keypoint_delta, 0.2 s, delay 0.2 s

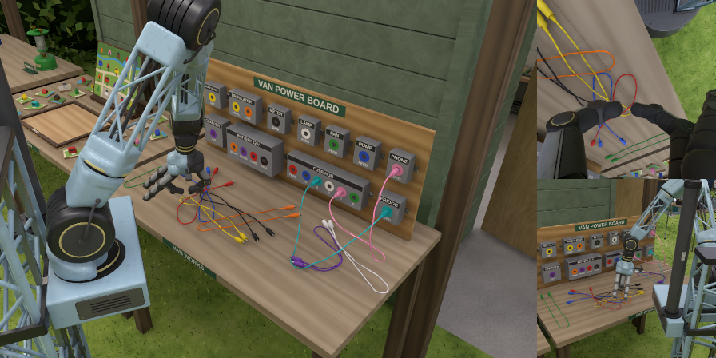R -263 861 1245, -9 99 12, -98 -7 -20, 12, tips 0 -19 158, 30 125 157, 0 17 160, -30 125 157. Base. Camera 985, 0 54 84, 100 -1 0

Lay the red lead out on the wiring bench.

R455564515509500503500501500t500500500i500500500m500501500r500500500 B500500500
